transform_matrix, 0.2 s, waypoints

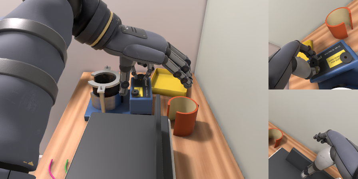R 568 -31 316, 22 14 -97, 97 5 23, 96, tips 15 -12 123, 21 106 124, 4 106 125, -13 107 122, -28 104 102. L 578 331 132, 0 0 -100, -100 3 0, 20, tips 15 -29 124, 23 -63 125, 7 -65 125, -10 -43 56, -22 -42 51. Base. Camera 515 -369 517, 5 84 -54, 100 -5 0
right matrix: -0.081 0.973 0.216 0.568 0.989 0.053 0.136 -0.031 0.121 0.225 -0.967 0.316; gripper: 0.096; thumb: 0.015 -0.012 0.123; index: 0.021 0.106 0.124; middle: 0.004 0.106 0.125; ring: -0.013 0.107 0.122; little: -0.028 0.104 0.102
left matrix: -0.032 -0.999 -0.002 0.578 -0.999 0.032 -0.001 0.331 0.001 0.002 -1.000 0.132; gripper: 0.020; thumb: 0.015 -0.029 0.124; index: 0.023 -0.063 0.125; middle: 0.007 -0.065 0.125; ring: -0.010 -0.043 0.056; little: -0.022 -0.042 0.051
base: 0.000 0.000 0.000

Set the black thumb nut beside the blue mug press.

right matrix: -0.081 0.973 0.216 0.568 0.989 0.052 0.136 -0.032 0.121 0.225 -0.967 0.316
left matrix: -0.070 -0.998 0.003 0.577 -0.998 0.070 0.004 0.332 -0.004 -0.003 -1.000 0.116; gripper: 0.006; thumb: 0.015 -0.031 0.124; index: 0.023 -0.062 0.124; little: -0.021 -0.042 0.051
